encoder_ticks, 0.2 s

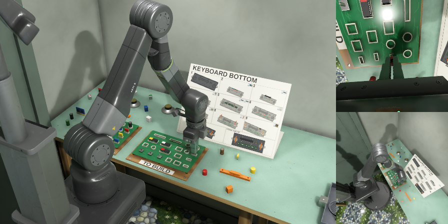R joints 17 47 102 0 30 -106, 444 -183 43, 0 0 -100, 100 -2 0, 5. Torso joints 496. Base. Camera -631 -663 1039, 72 40 -57, 47 -88 -2
2239,2588,3214,2051,2390,841,5,496,0,0,2048

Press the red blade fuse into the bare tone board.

2239,2597,3214,2051,2381,841,0,496,0,0,2048
